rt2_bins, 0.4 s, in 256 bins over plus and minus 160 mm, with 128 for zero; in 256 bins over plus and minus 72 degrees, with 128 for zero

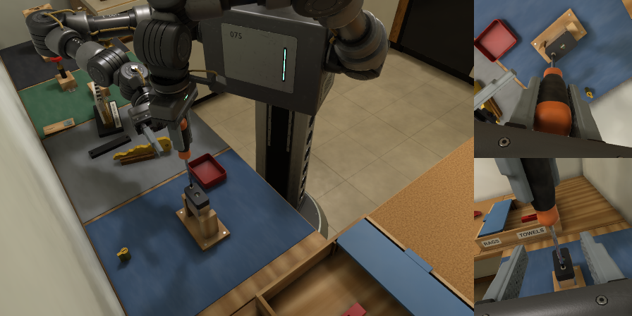R 479 -44 1136, 48 84 -26, 87 -49 0, 60. L 503 4 1191, 1 0 -100, 98 18 1, 29. Base. Camera 920 370 1689, -60 -35 -72, -46 89 -4

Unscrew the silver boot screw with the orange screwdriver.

0 128 128 128 128 128 128 117 128 127 128 128 128 218 255 128 128 128
